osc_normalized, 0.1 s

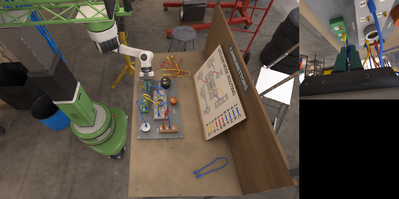R 515 -16 150, 0 -61 -79, 100 -5 3, 12. Base. Camera 591 -746 1125, -5 55 -84, 100 0 -7

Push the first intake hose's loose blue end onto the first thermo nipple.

[-0.028, -0.020, -0.100, -0.011, 0.015, 0.020, 1.00, 0.000, 0.000, 0.000]
